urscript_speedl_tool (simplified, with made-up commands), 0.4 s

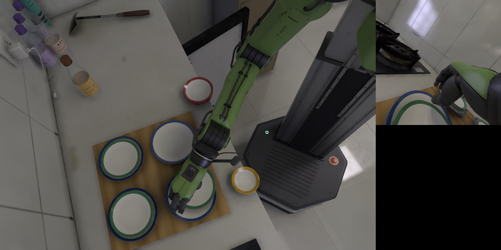R -101 771 107, -28 88 -39, -52 -48 -71, 24, tips 15 27 125, 24 66 126, 6 66 125, -10 40 66. Base. Camera 1254, -10 90 42, 99 11 0

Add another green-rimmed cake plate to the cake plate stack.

speedl(in_tool([-0.038, -0.162, -0.131, -0.13, 0.26, -0.45]), a=5)
rq_move(195)
set_thumb([0.000, 0.004, 0.000])
set_index([0.000, 0.000, 0.000])
set_middle([0.000, 0.000, 0.000])
set_ring([0.000, 0.000, 0.000])
set_base([0.000, 0.000, 0.000])
